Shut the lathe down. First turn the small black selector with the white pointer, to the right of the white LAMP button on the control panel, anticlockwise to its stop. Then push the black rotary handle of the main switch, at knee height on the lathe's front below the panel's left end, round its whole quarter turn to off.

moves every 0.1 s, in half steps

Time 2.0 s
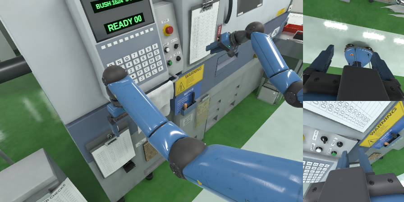C540 R566608476436554555572566520028e628612377 L466631367500600500577500564094e515595308

R404468505512520528500
R403470503512520528500
R403472503512520528500
R415474503510518527500
R432478502509514521500
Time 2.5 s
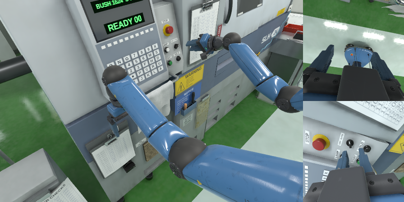C540 R540600477436530570556582515028e616612372 L466631367500600500577500564094e515595308

R458486500506510513500
R484494500
hold
hold
hold
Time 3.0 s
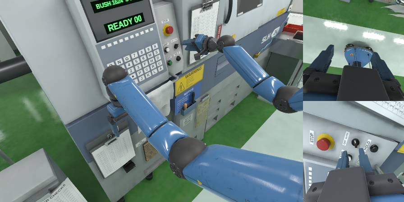C540 R536599477437527573553583515028e613611371 L466631367500600500577500564094e515595308

hold
R492506511
R484514527
R477518536
R473518538
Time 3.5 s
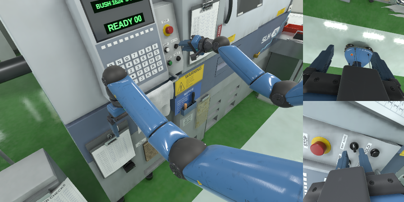C540 R532602483437527573553583515028e611608374 L466631366500600500577500564094e515595308

R475516534
R480512527
R485506519 L502498498
R490502512
R495500505
